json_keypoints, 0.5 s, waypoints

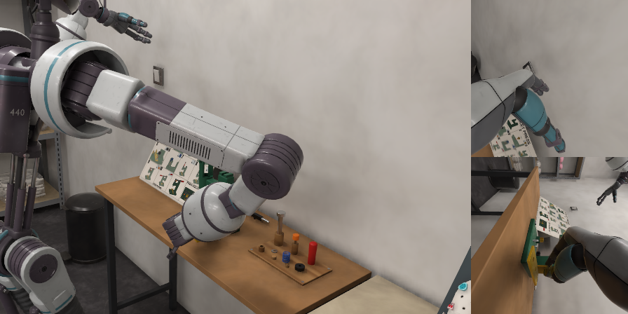R 446 -273 79, 85 -23 -47, 39 88 28, 0, tips 22 47 153, 25 66 155, 9 56 79. L 755 336 644, 48 -84 -27, -71 -55 44, 119, tips 21 14 152, 30 -130 154, 6 -130 154. Base. Camera -735 -1159 837, 78 53 -33, 57 -82 5
{"right": {"points": [344.1, -244.8, 134.8, 442.4, -281.6, 75.8, 450.3, -264.1, 81.4], "thumb": [21.8, 46.7, 153.3], "index": [24.7, 66.1, 155.2], "middle": [8.6, 56.0, 78.5]}, "left": {"points": [698.2, 436.7, 677.1, 705.7, 298.2, 675.1, 804.6, 374.3, 613.8], "thumb": [21.4, 13.5, 151.9], "index": [29.9, -129.6, 153.6], "middle": [5.8, -130.1, 154.5]}, "base": [0.0, 0.0, 0.000]}

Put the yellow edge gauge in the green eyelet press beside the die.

{"right": {"points": [356.9, -156.7, 151.0, 460.3, -176.0, 92.4, 465.0, -157.4, 97.9], "thumb": [22.6, 61.3, 148.5], "index": [26.9, 51.3, 149.7], "middle": [8.7, 56.3, 78.2]}, "left": {"points": [699.1, 437.1, 677.3, 706.6, 298.6, 675.4, 805.6, 374.7, 614.2], "thumb": [21.3, 13.5, 151.9], "middle": [5.8, -130.0, 154.5]}, "base": [0.1, 0.0, 0.000]}
